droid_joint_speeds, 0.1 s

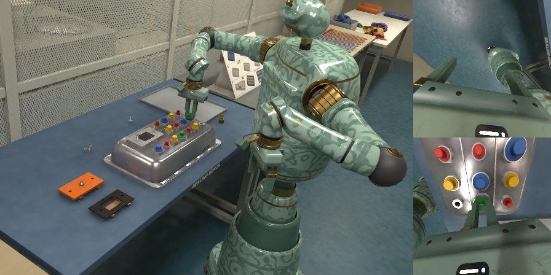R joints 89 52 -95 126 -130 102 -12, 369 -199 121, -1 0 -100, 83 -56 -1, 16. L joints 136 94 -121 136 136 -122 85, 294 383 211, 0 0 -100, 0 -100 0, 110. Torso joints 367. Base. Camera 729 1237 839, -26 -84 -48, -97 21 15

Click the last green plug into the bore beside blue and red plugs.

[-0.04, 0.00, -0.02, 0.00, -0.03, -0.03, 0.02, 1.00, 0.00, 0.00, 0.00, 0.00, 0.00, 0.00, 0.00, 0.00, 0.000, 0.000, 0.000, 0.00]
